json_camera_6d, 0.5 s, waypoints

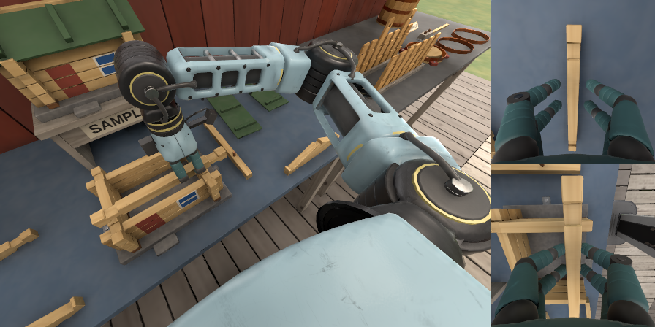R -132 12 435, 0 58 82, 58 66 -47, 15, tips 18 -15 129, 19 16 130, -19 16 130, -19 -15 130. L -706 273 390, 0 58 81, -71 -58 41, 35, tips 19 26 131, 19 -26 131, -19 -26 131, -19 25 131. Base. Camera 1337, 0 -58 -81
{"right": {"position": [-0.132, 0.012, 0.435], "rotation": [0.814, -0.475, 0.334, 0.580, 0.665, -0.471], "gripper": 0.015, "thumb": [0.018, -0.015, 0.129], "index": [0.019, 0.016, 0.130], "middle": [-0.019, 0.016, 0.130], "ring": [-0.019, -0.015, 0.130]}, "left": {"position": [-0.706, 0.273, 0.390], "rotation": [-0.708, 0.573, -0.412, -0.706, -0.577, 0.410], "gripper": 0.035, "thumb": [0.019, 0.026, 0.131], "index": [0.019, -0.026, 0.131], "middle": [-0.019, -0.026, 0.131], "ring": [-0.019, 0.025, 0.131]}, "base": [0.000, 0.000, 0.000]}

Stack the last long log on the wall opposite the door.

{"right": {"position": [-0.153, 0.040, 0.442], "rotation": [0.808, -0.480, 0.341, 0.589, 0.660, -0.467], "gripper": 0.001, "thumb": [0.018, 0.008, 0.117], "index": [0.019, -0.022, 0.104], "middle": [-0.019, -0.023, 0.103], "ring": [-0.019, 0.023, 0.103]}, "left": {"position": [-0.706, 0.274, 0.392], "rotation": [-0.707, 0.573, -0.415, -0.707, -0.578, 0.407], "gripper": 0.035, "thumb": [0.019, 0.025, 0.131], "index": [0.019, -0.026, 0.131], "middle": [-0.019, -0.025, 0.132], "ring": [-0.019, 0.025, 0.131]}, "base": [0.000, 0.000, 0.000]}
